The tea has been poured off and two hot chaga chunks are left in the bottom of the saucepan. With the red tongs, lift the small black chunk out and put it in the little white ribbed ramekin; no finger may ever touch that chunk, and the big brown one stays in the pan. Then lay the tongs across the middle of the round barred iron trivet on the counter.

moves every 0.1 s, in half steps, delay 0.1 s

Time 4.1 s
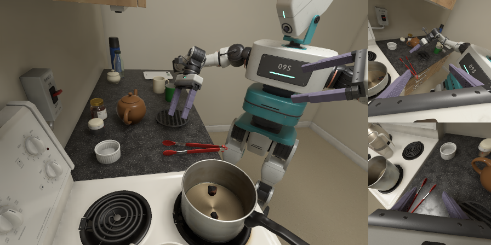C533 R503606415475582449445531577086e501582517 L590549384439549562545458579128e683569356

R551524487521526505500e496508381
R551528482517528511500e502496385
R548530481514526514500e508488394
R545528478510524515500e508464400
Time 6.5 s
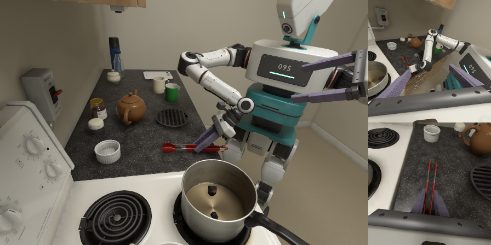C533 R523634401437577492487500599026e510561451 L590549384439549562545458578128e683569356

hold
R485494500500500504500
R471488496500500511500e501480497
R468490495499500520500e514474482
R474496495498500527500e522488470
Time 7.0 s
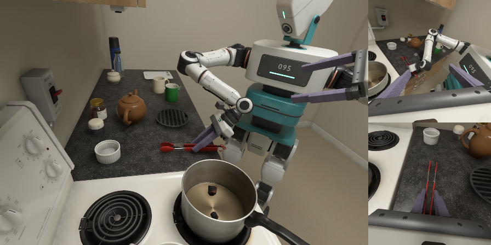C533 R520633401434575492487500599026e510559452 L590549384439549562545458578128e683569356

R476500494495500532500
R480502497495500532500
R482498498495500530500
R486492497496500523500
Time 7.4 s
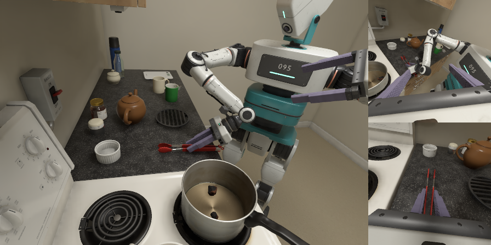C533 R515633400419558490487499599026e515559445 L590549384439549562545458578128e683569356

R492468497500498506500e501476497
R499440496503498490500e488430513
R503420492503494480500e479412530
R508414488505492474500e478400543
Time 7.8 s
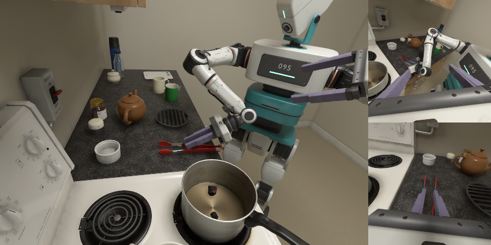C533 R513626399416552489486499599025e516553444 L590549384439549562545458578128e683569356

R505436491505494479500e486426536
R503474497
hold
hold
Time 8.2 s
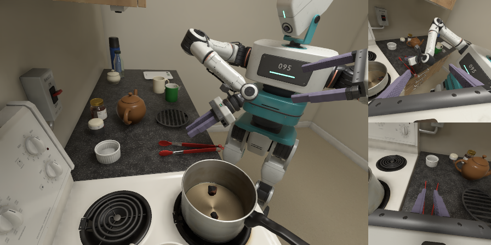C533 R514613398424564487482499598025e513539451 L590549384439549562545458578128e683569356

hold
R505508502500500494540
R509520505501502487540
R509526505502502484540
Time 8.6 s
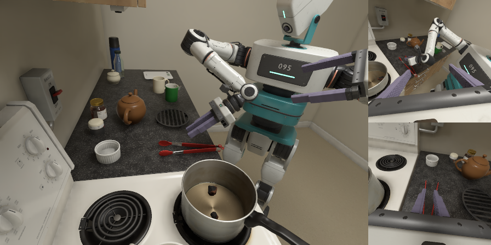C533 R514614398425565487482500598025e512539451 L590549384439549562545458578128e683569356

R510528505504502483540
R511528506503504481540
R513528506502504482526
R514530508502502482500
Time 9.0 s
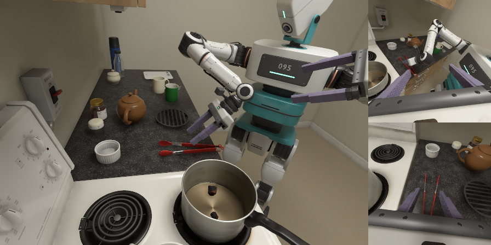C533 R517620399434575490484500599073e510542454 L590549384439549562545458578128e683569356

R513534506502502482500
R509542505502502488500
R503548503502502493500
R503542501
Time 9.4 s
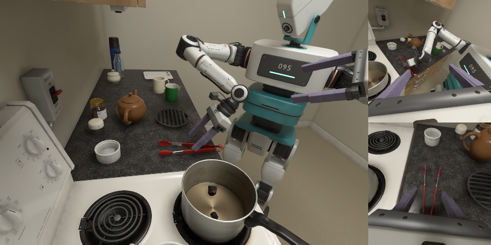C533 R519627400443582492486500599080e508546456 L590549384439549562545458578128e683569356

R500528500499500498460
R500516500500498500460
R500508500500500500460
R502504499500500500460
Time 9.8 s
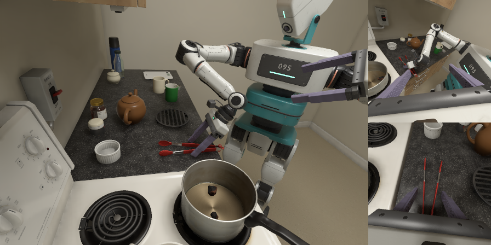C533 R519634401445583492486500599068e507550455 L590549384439549562545458578128e683569356

R500500500500500500478
R500500500
hold
hold
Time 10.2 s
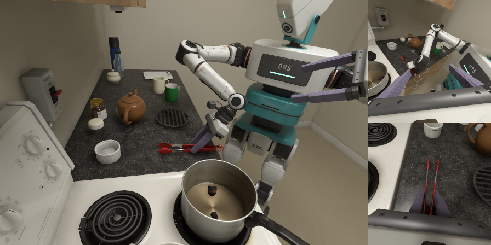C533 R520635401444583493486500599026e508550455 L590549384439549562545458578128e683569356

hold
R502486499499500498500e501486502
R500474500
R487468499
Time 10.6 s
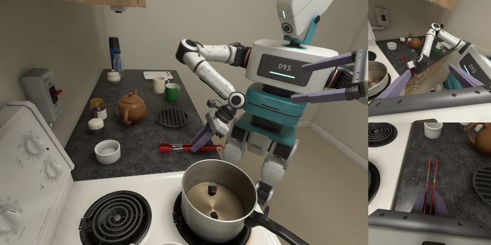C533 R520633400445583492486500599026e508549455 L590549384439549562545458578128e683569356

R471472496501500502500
R457488493499500513500
R454502492497500525500
R468510495496500529500
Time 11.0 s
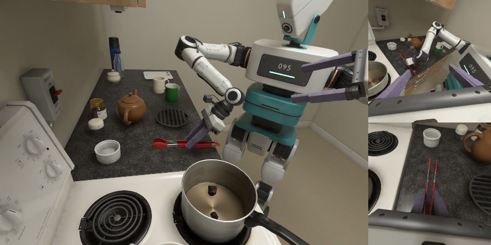C533 R512629400440579492486500599026e506546458 L590549384439549562545458578128e683569356

R481512497495500532500
R488512498494500535500
R493510498494500535500
R496510500495500532500
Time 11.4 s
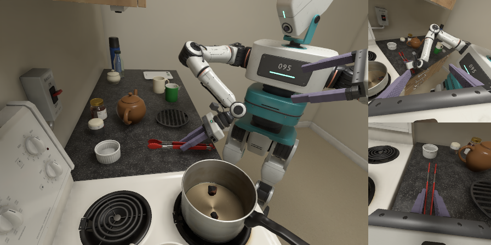C533 R508631399422562490487500599026e511550450 L590549384439549562545458578128e683569356

R496502500497500525500
R500478500497498510500
R502452499500498496500e489456515
R504430494503496481500
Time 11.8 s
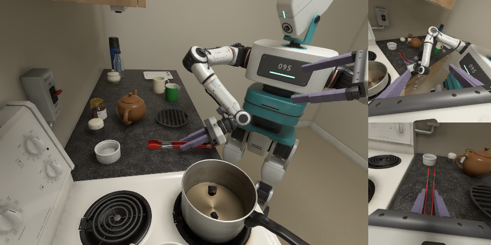C533 R508629399415551488486500599026e516554444 L590549383439549562545458578128e683569356

R508418488505492474500
R508422488505490474500
R506434489505490479500
R505450490505494485500
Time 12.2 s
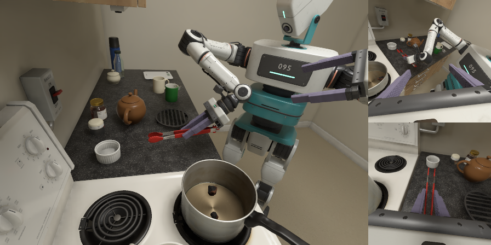C533 R509612397426566484479500598026e510540454 L590549384439549562545458578128e683569356

R503466492503496490500
R503484497500498496500
hold
R500500500500500500500
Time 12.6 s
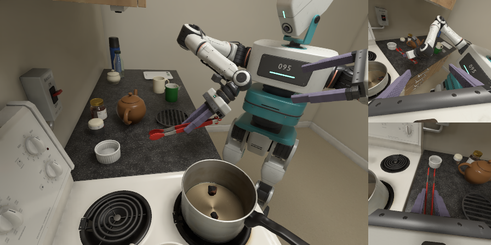C533 R510606395431571484477500597026e508535459 L590549384439549562545458578128e683569356

hold
R499496498
R507484495501494497500
R517470489502486495500
R526456483505480491500
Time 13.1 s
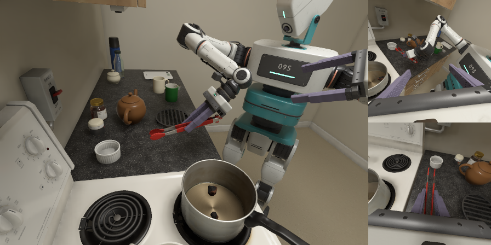C533 R511604394433572482473500596026e508535460 L590549384439549562545458578128e683569356

R532446477506474489500e500468522
R534444472508470486500
R533444470508468486500
R533450468508466488500
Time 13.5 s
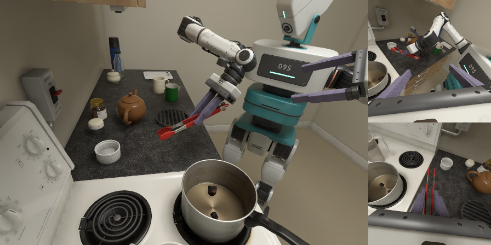C533 R518592389445579473454498589026e508529464 L590549384439549562545458578128e683569356

R532458466508466488500
R533464463509466490500
R530470462510466492500
R531476460510466492500
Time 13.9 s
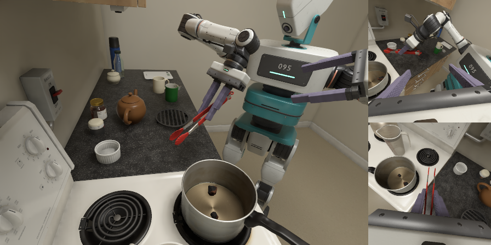C533 R525583381460585466432498573026e508526466 L590549384439549562545458578128e683569356

R531482458510466492507
R530486456510466492500
R527488455510466492500
R526490451510468492500
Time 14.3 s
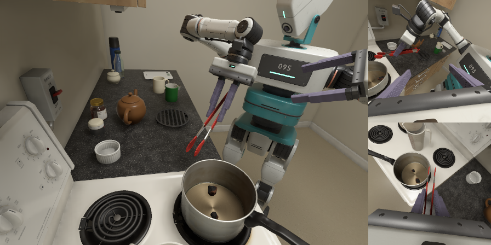C533 R531580371476590465415498553026e511527461 L590549384439549562545458578128e683569356

R526496447512468493500
R524512441514470492500
R519530439516474492500
R512544442517480493500
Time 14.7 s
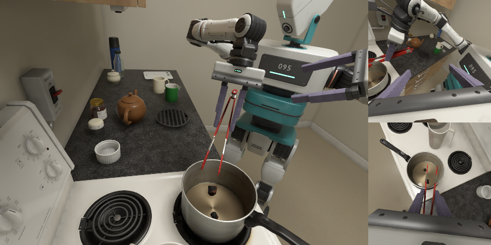C533 R537581359490595471405500532034e517529450 L590549384439549562545458579128e683569356

R506548450516486496500
R502542463510492498500
R499530477506496500500
R498514490503498501500
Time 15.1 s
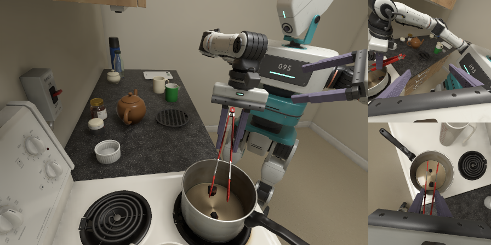C533 R538591349496598481403500522034e529536437 L590549383439549562545458578128e683569356

R499502496
hold
hold
hold
hold
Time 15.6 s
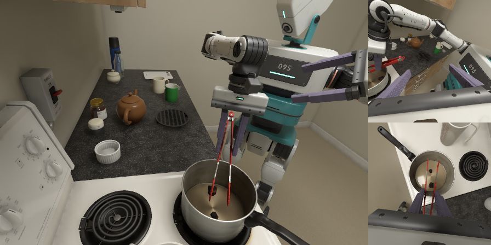C533 R538592348496598482402500522034e532537434 L590549384439549562545458578128e683569356

R497498499
hold
hold
hold
R497494508494502502490
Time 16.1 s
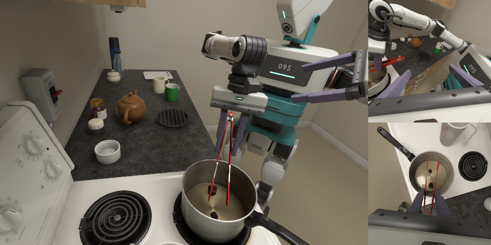C533 R538592348496598481402500522034e532537434 L590549384439549562545458578128e683569356

R491488516488506503500
R482480526481510505500
R479478534477514507500
R478482543475516508500
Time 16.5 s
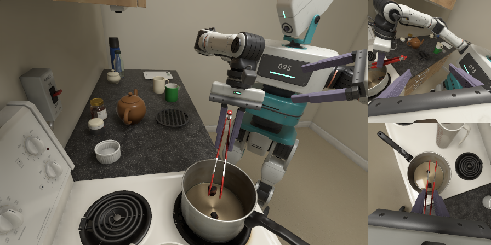C533 R536589351492596473403499526026e523535442 L590549384439549562545458578128e683569356

R474490549475518508500e442480577
R468502560479520506500
R464514568483522507500
R461526571487524505500
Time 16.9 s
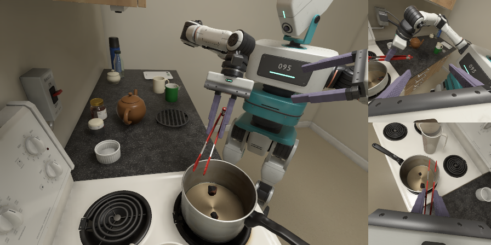C533 R531587360482589459407499538026e510532459 L590549384439549562545458578128e683569356

R458536574491526504500
R457544577493526505500
R458546574495524504500
R461552569497522503500
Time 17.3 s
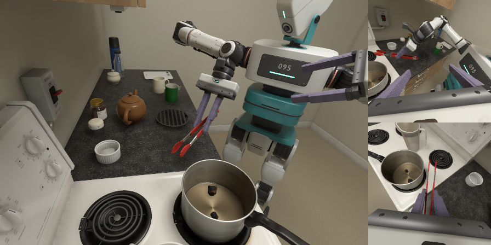C533 R521595379469583455418500557026e502535473 L590549384439549562545458578128e683569356

R464558566497522503500
R471564557498518501500e485526534
R475570546498514501500e490528523
R480576536499512503500e493534509
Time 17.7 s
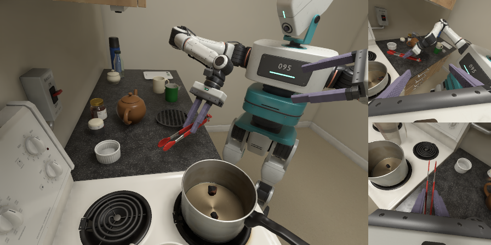C533 R513608393460581458428500569026e497541483 L590549384439549562545458578128e683569356

R486580529501508502500e493536505
R491576521500504500500e493536505
R493568516500504500500e496532500
R497552510e501524491
